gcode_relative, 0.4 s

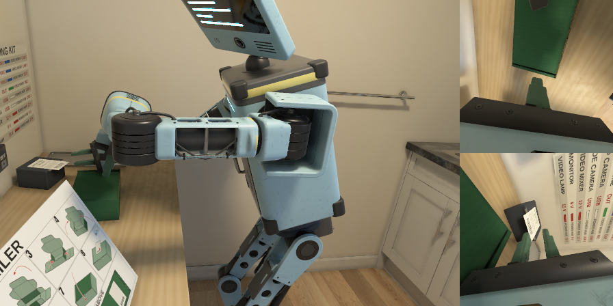R 658 -201 112, 96 -14 -23, 22 -5 97, 26. L 504 19 165, 31 3 -95, -94 -10 -31, 0. Base. Camera 280 943 599, -15 -92 -36, -99 12 9

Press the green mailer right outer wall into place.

T1 G91 G1 X1.0 Y-5.0 Z13.9 A-0.3 B-0.8 C3.2 S26.1
